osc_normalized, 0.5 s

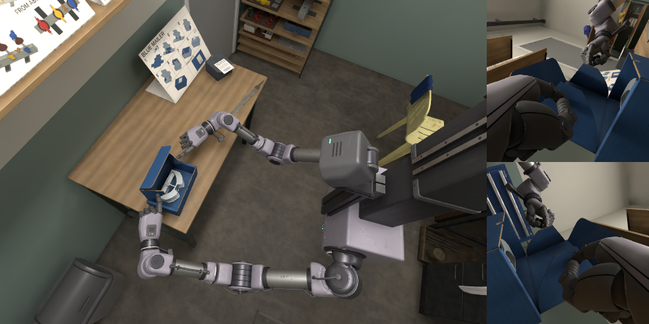R 713 -143 952, 68 46 -57, 3 76 64, 0, tips 33 78 94, 27 111 121, 5 40 64, -11 38 59, -27 36 54. L 738 138 951, 59 -57 -57, 11 75 -65, 0, tips 33 -78 94, 26 -110 121, 5 -40 64, -11 -37 59, -27 -37 54. Base. Camera 421 304 1940, 1 -43 -90, -97 -24 10

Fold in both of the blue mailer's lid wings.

[-0.006, -0.118, 0.001, 0.000, 0.000, 0.000, 1.00, 0.000, 0.000, 0.000, -0.004, -0.012, 0.007, 0.000, 0.000, 0.000, 0.000, 0.000, 0.000, 0.000, 0.000, 0.000, 0.007, 0.115, 0.002, 0.000, 0.000, 0.000, 0.99, 0.000, 0.000, 0.000, 0.002, -0.009, 0.001, 0.000, 0.000, 0.000, 0.000, 0.000, 0.000, 0.000, 0.000, 0.000, 0.000, 0.000, 0.000]
